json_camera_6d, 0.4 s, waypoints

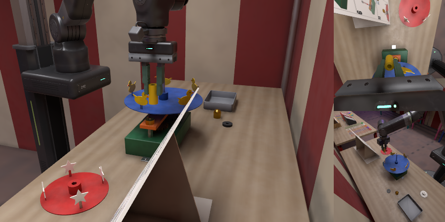R -34 -54 707, -1 94 34, -96 -10 26, 22. Base. Camera 426, -1 -93 -38
{"arm": {"position": [-0.034, -0.054, 0.707], "rotation": [-0.276, 0.326, -0.904, -0.961, -0.099, 0.258], "gripper": 0.022}, "base": [0.000, 0.000, 0.000]}

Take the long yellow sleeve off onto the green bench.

{"arm": {"position": [-0.028, 0.069, 0.697], "rotation": [-0.285, 0.347, -0.893, -0.958, -0.098, 0.268], "gripper": 0.000}, "base": [0.000, 0.000, 0.000]}
